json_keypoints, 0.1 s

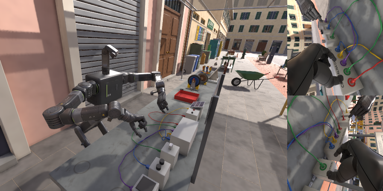R 542 -237 149, 67 -1 -75, 1 100 0, 28, tips 15 17 125, 15 77 125, 6 43 74, -10 40 66, -22 40 59. L 543 98 152, 65 1 -76, -1 100 0, 28, tips 15 -17 124, 15 -77 125, 6 -44 74, -10 -40 65, -21 -39 60. Base. Camera 871 -813 653, -47 80 -38, 85 52 5
{"right": {"points": [461.8, -235.8, 238.9, 541.4, -261.0, 149.4, 542.0, -212.7, 149.3], "thumb": [15.0, 16.7, 124.5], "index": [15.1, 76.9, 125.5], "middle": [5.9, 43.2, 73.8], "ring": [-9.9, 39.8, 65.5], "little": [-21.8, 39.6, 58.5]}, "left": {"points": [464.9, 97.5, 243.0, 542.3, 122.3, 151.5, 542.9, 74.0, 151.6], "thumb": [14.7, -17.0, 124.2], "index": [15.2, -76.8, 125.3], "middle": [6.2, -43.7, 73.9], "ring": [-10.2, -40.0, 65.1], "little": [-21.4, -39.1, 59.7]}, "base": [0.0, 0.0, 0.000]}

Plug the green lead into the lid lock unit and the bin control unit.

{"right": {"points": [460.4, -235.9, 240.7, 539.7, -260.8, 150.9, 540.2, -212.5, 150.9], "thumb": [15.3, 16.8, 124.5], "index": [15.0, 76.2, 125.4], "middle": [5.8, 43.5, 73.7], "ring": [-9.9, 39.7, 65.7], "little": [-21.7, 39.6, 59.1]}, "left": {"points": [463.6, 98.3, 244.1, 540.6, 123.1, 152.2, 541.2, 75.0, 152.4], "thumb": [14.8, -17.0, 124.2], "index": [15.2, -77.0, 125.3], "middle": [6.1, -43.4, 73.8], "ring": [-10.2, -40.0, 66.2], "little": [-21.7, -39.7, 59.1]}, "base": [0.1, 0.0, 0.000]}
